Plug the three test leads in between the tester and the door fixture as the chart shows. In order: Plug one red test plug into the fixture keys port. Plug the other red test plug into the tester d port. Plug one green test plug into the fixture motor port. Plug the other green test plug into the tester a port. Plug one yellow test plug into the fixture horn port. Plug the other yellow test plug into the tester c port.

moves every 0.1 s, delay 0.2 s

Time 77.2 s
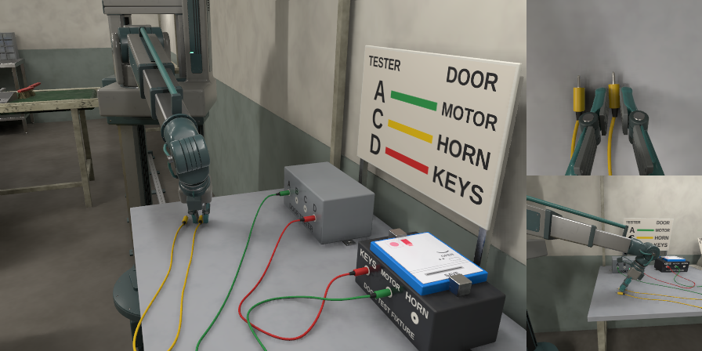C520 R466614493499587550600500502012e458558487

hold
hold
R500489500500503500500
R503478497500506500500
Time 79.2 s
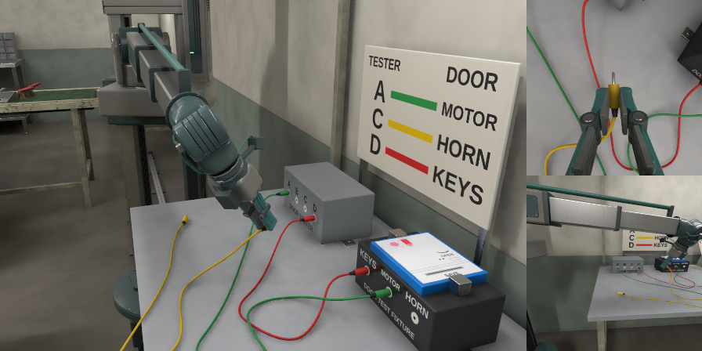C520 R507590434547584528578476443011e471539443

R544503443494519494500
R544506443493519494500
R544510444493519495500
R543514445493520495500
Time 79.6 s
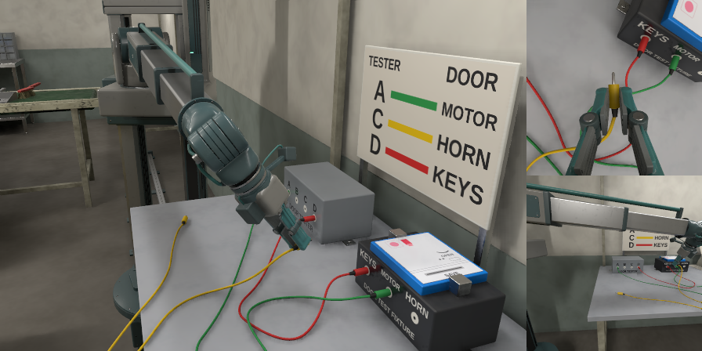C520 R521589415557581511562467429011e478540433

R543518447492520495500
R543522449492520496500
R541525455492518497500
R536527463493516497500
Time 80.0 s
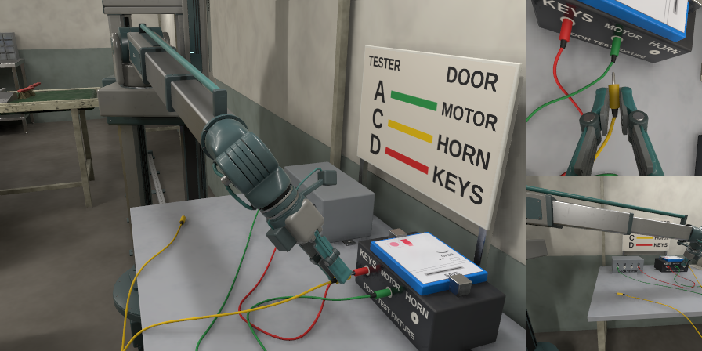C520 R535594396562578492542458420011e489545424

R527523476495511498500
R519516488496507499500
R510509496498503500500
hold
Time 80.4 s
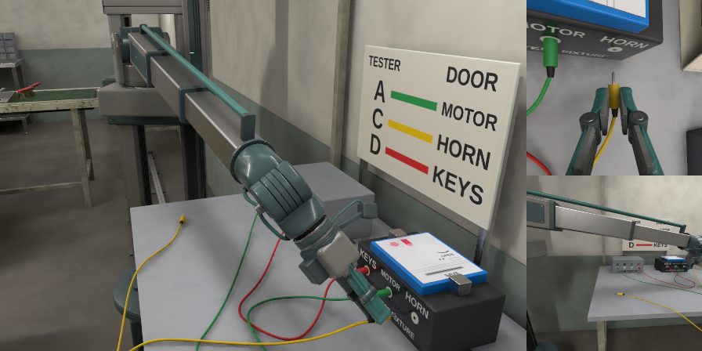C520 R547602383561575476527451417011e500555420

hold
hold
hold
hold
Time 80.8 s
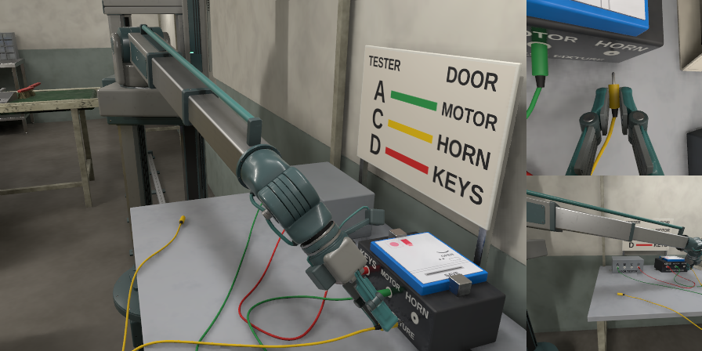C520 R548603383561575474526450417011e503557420

R502500501
R504500502
R506500502
R506500502
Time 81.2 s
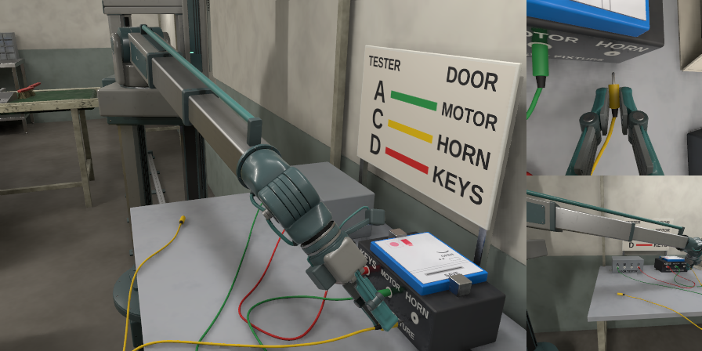C520 R549603383561575474526450417011e503557420

R506500502
R506500503
R506500503
R506500503
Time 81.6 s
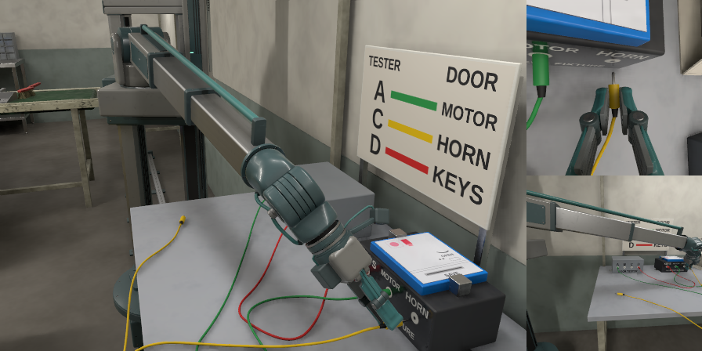C520 R551603384561575474526450417011e505557421

R506500502
R506500502
R507500502
R506500502
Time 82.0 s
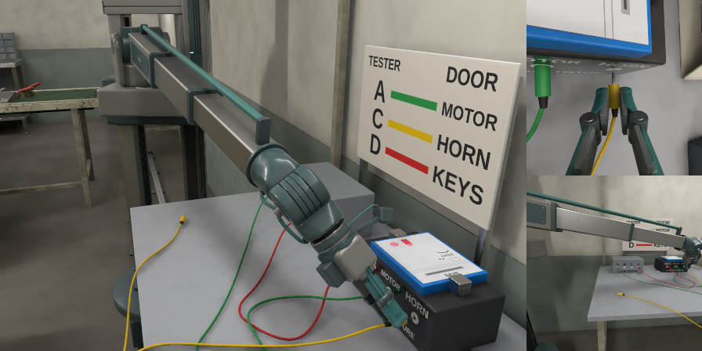C520 R553603385561575474526450417011e507557422

R506500502
R507500503
R508500503
R509500503
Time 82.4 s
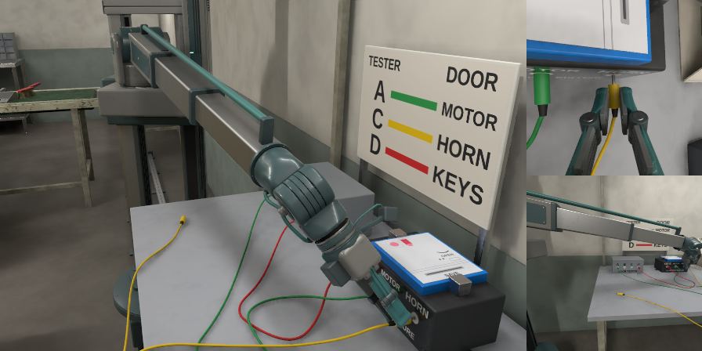C520 R554603385561575474526450417011e508557422

R510500503
R510500504
R512501504
R513501504
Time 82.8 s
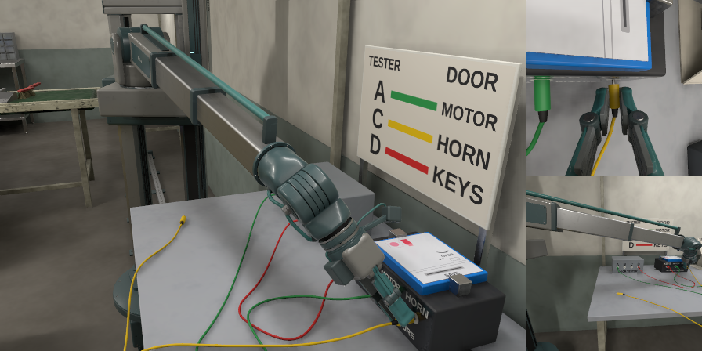C520 R555603385560575473526450417011e510557422

hold
hold
hold
R502500501
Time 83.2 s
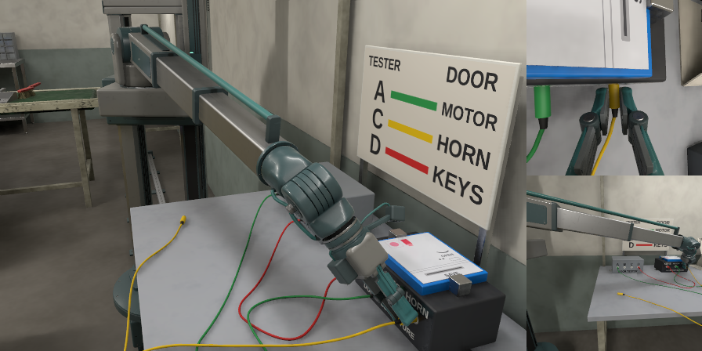C520 R557603386560575473526450417011e511557423

R497500499
R496500499
hold
hold
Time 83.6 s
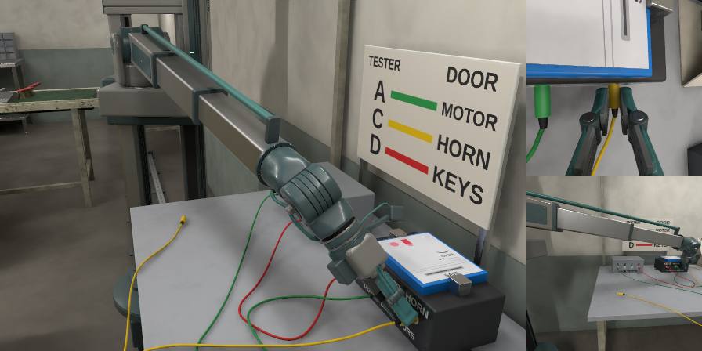C520 R557603386560575473526450417011e511557423

R499500500500500500517
hold
R498500500
hold
hold
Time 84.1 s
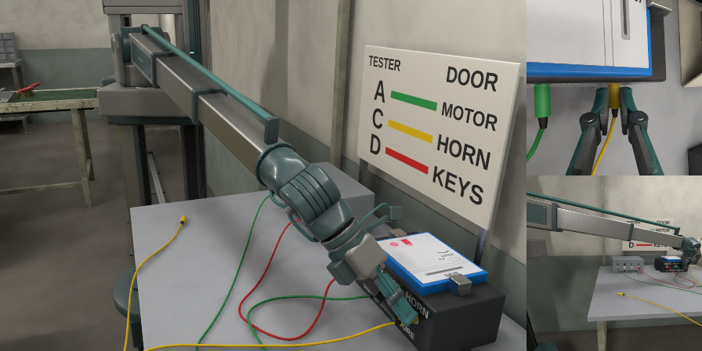C520 R556603386561575473525450417012e510557423

hold
hold
R495493503500497500500
R489484508500494500500
R477476518502491500500
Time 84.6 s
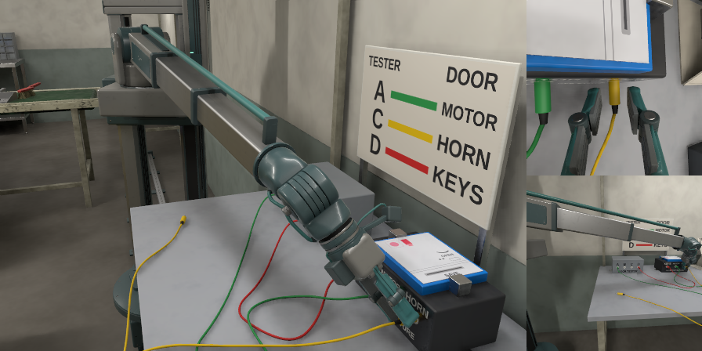C520 R556603385561575473525450417028e510557422

R466474530503489501500
R457477539505486502500
R453481546506484503500
R452487548507482504500
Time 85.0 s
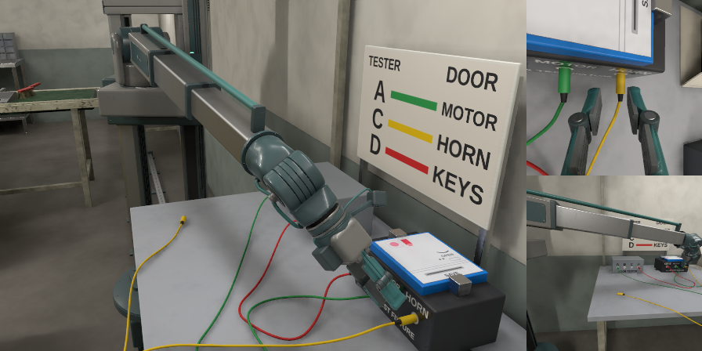C520 R550597390563575480533451419028e503551424

R451491549507482504500
R451494549507481505500
R450496550506481505500
R450498550506481506500
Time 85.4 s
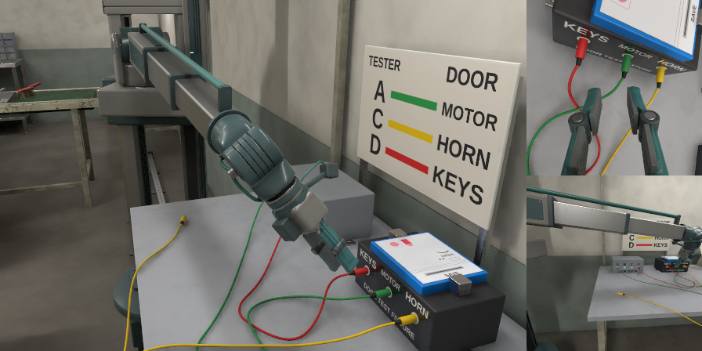C520 R534592407562578497549458424028e489544431

R450500550506481506500
R450501550506481506500
R450503550506481506500
R451504551505481507500
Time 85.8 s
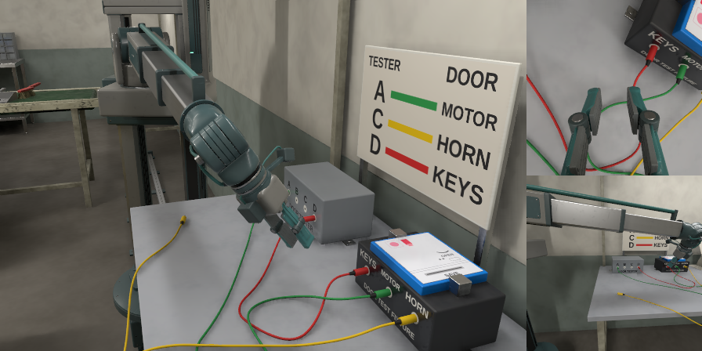C520 R517591424556582515567466434028e477542438

R451505550504481507500
R450506550504481508500
R450507549504482508500
R450508550504482508500
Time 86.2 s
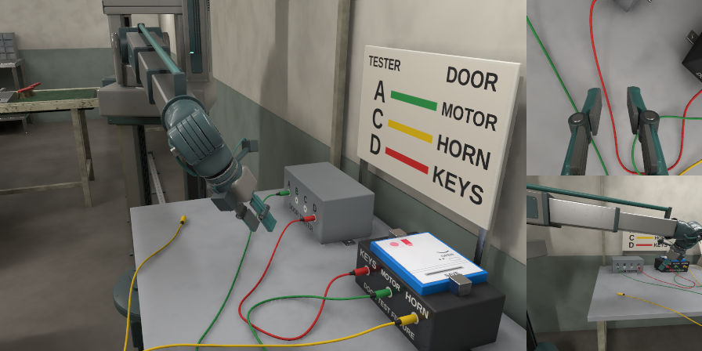C520 R501592441545584531582475449028e467541447

R451509550503481508500
R451510550502481508500
R451511549502481508500
R451512549502482508500
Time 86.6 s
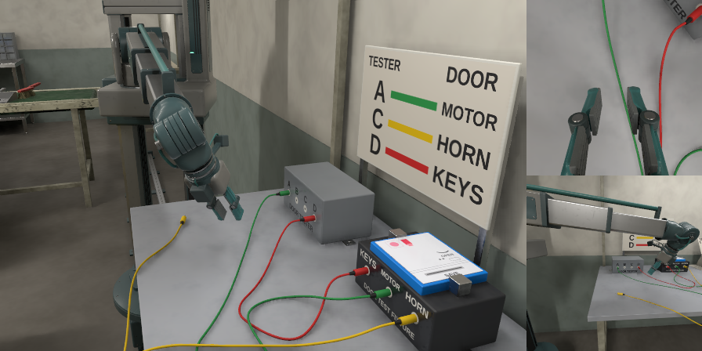C520 R485594458530585542593484466028e460542458

R451512549501482508500
R454512546501483508500
R459513542500485507500
R470512532500489505500
